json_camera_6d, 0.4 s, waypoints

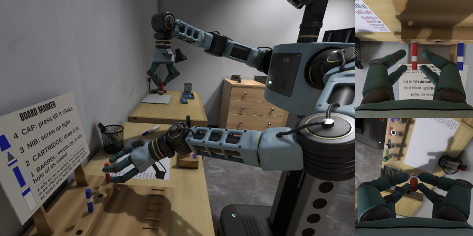R -60 -137 735, -4 94 34, -94 8 -34, 16, tips 19 -16 109, 19 16 109, -19 15 130, -19 -14 129. L -185 149 535, -89 42 19, -4 34 -94, 30, tips 19 23 131, 19 -23 131, -19 -23 131, -19 23 131. Base. Camera 415, 4 -94 -34
{"right": {"position": [-0.060, -0.137, 0.735], "rotation": [0.350, 0.334, -0.875, -0.936, 0.080, -0.344], "gripper": 0.016, "thumb": [0.019, -0.016, 0.109], "index": [0.019, 0.016, 0.109], "middle": [-0.019, 0.015, 0.130], "ring": [-0.019, -0.014, 0.129]}, "left": {"position": [-0.185, 0.149, 0.535], "rotation": [0.456, 0.842, 0.289, -0.038, 0.343, -0.939], "gripper": 0.030, "thumb": [0.019, 0.023, 0.131], "index": [0.019, -0.023, 0.131], "middle": [-0.019, -0.023, 0.131], "ring": [-0.019, 0.023, 0.131]}, "base": [0.000, 0.000, 0.000]}

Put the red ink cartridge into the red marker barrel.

{"right": {"position": [-0.060, -0.137, 0.734], "rotation": [0.350, 0.334, -0.875, -0.936, 0.080, -0.344], "gripper": 0.016, "thumb": [0.019, -0.016, 0.109], "index": [0.019, 0.016, 0.109], "middle": [-0.019, 0.000, 0.123], "ring": [-0.019, 0.000, 0.122]}, "left": {"position": [-0.191, 0.150, 0.536], "rotation": [0.459, 0.842, 0.284, -0.038, 0.337, -0.941], "gripper": 0.030, "thumb": [0.019, 0.024, 0.131], "index": [0.019, -0.023, 0.131], "middle": [-0.019, -0.018, 0.131], "ring": [-0.019, 0.019, 0.131]}, "base": [0.000, 0.000, 0.000]}
